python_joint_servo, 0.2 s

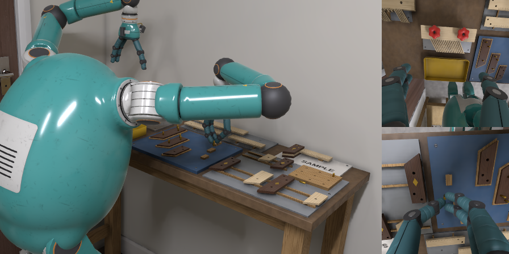R joints 88 84 -56 126 100 -89 -25, 399 -240 65, -2 6 -100, 2 100 6, 0, tips 0 -8 145, 12 8 147, -12 5 145. L joints 122 74 -66 106 -65 106 -25, 439 198 237, 0 0 -100, 0 -100 0, 126, tips 0 75 145, 12 -74 147, -12 -74 147. Torso joints 417. Base. Camera -848 -1065 640, 75 56 -34, 61 -79 5
right.servo_j([1.543, 1.468, -0.971, 2.202, 1.753, -1.556, -0.433])
right.gripper.move(0.000)
right.move_thumb(0.000, -0.008, 0.145)
right.move_index(0.012, 0.008, 0.147)
right.move_middle(-0.012, 0.005, 0.145)
left.servo_j([2.138, 1.291, -1.144, 1.856, -1.135, 1.850, -0.436])
left.gripper.move(0.126)
left.move_thumb(0.000, 0.075, 0.145)
left.move_index(0.012, -0.074, 0.147)
left.move_middle(-0.012, -0.074, 0.147)
torso.move(0.417)
base.move(0.000, 0.000, 0.000)

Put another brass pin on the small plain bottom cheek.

right.servo_j([1.594, 1.333, -0.981, 2.247, 1.734, -1.586, -0.253])
right.move_thumb(0.000, -0.005, 0.144)
right.move_index(0.012, 0.004, 0.145)
right.move_middle(-0.012, 0.005, 0.146)
left.servo_j([2.137, 1.292, -1.144, 1.856, -1.135, 1.850, -0.437])
